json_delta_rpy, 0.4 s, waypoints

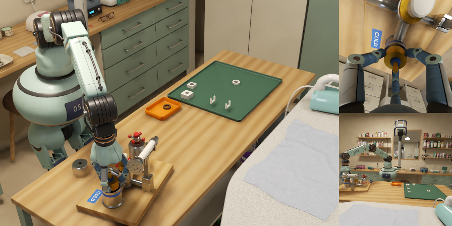R 576 -334 109, 0 1 -100, 100 -1 0, 48, tips 0 -32 147, 28 16 147, -28 16 147. Base. Camera 1333 -1040 996, -51 67 -54, 81 59 -2

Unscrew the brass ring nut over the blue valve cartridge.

{"arm": {"position": {"x": 0.2, "y": 0.0, "z": 0.1}, "grip": 0.19, "thumb": {"thumb_x": 0.0, "thumb_y": 18.1, "thumb_z": -6.1}, "index": {"index_x": -19.1, "index_y": -12.7, "index_z": -7.5}, "middle": {"middle_x": 20.1, "middle_y": -11.5, "middle_z": -7.5}}}
